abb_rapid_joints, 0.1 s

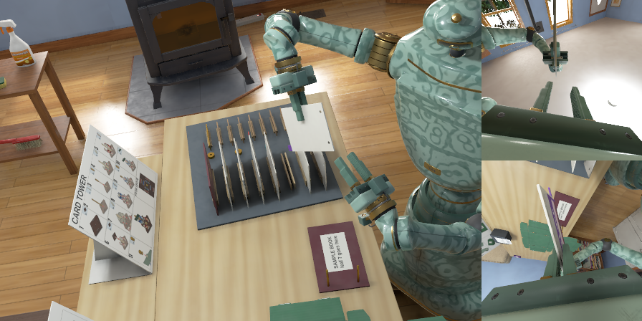R joints 129 57 -86 105 148 -94 -3, 490 -183 363, 22 51 -83, -98 13 -18, 6. L joints 52 6 -16 88 147 -79 -60, 529 7 349, -13 -88 45, 94 3 33, 36. Torso joints 249. Base. Camera 1203 674 1257, -37 -64 -67, -77 62 -16
T_ROB_R: MoveAbsJ [129.2,56.5,-86.0,105.4,148.4,-93.6,-3.2], vmax, fine, tool0;
T_ROB_R: g_MoveTo 6.4;
T_ROB_L: MoveAbsJ [52.3,5.9,-15.9,88.3,147.3,-78.6,-60.1], vmax, fine, tool0;
T_ROB_L: g_MoveTo 35.7;
Set_torso [248.8];
Set_base [0.0,0.0,0.0];

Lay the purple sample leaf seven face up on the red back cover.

T_ROB_R: MoveAbsJ [126.5,52.9,-81.4,102.1,148.2,-85.2,-13.0], vmax, fine, tool0;
T_ROB_R: g_MoveTo 0.1;
T_ROB_L: MoveAbsJ [52.3,5.9,-15.9,88.3,147.3,-78.5,-60.0], vmax, fine, tool0;
